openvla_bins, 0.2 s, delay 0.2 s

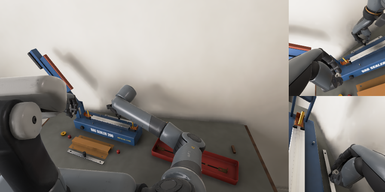R -143 99 989, 0 81 59, -46 -52 72, 9, tips 17 31 124, 24 57 125, 6 57 125, -13 40 66. L -333 79 825, 3 82 58, -16 57 -80, 8, tips 17 -34 123, 25 -59 125, 6 -59 124, -13 -41 61. Camera 673, -2 -84 -55

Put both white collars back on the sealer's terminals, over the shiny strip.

129 120 122 128 130 129 0 128 128 128 128 128 128 128 128 128 128 129 127 132 124 134 129 133 133 0 128 128 128 128 128 128 128 128 128 128 128 128
